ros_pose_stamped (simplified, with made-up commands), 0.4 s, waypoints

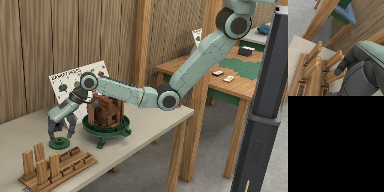R 655 368 184, 4 -5 -100, 63 78 -1, 27, tips 20 24 148, 20 88 150, 8 52 90, -13 48 80. Base. Camera -31 1373 930, 29 -86 -41, -93 -35 8
pose: {position: {x: 0.6546, y: 0.3683, z: 0.1838}, orientation: {x: 0.332, y: 0.943, z: -0.015, w: 0.027}}
gripper: {position: 0.0269}
thumb: {thumb_x: 0.0198, thumb_y: 0.0242, thumb_z: 0.1484}
index: {index_x: 0.0199, index_y: 0.0881, index_z: 0.1498}
middle: {middle_x: 0.0082, middle_y: 0.0523, middle_z: 0.0896}
ring: {ring_x: -0.0134, ring_y: 0.0481, ring_z: 0.0797}
base: {forward: 0.0000, left: 0.0000, turn_left: 0.000}

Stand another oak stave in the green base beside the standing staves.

pose: {position: {x: 0.6445, y: 0.4386, z: 0.1689}, orientation: {x: 0.139, y: 0.989, z: 0.005, w: -0.042}}
gripper: {position: 0.0270}
thumb: {thumb_x: 0.0202, thumb_y: 0.0244, thumb_z: 0.1485}
index: {index_x: 0.0198, index_y: 0.0879, index_z: 0.1498}
middle: {middle_x: 0.0082, middle_y: 0.0526, middle_z: 0.0891}
ring: {ring_x: -0.0134, ring_y: 0.0481, ring_z: 0.0798}
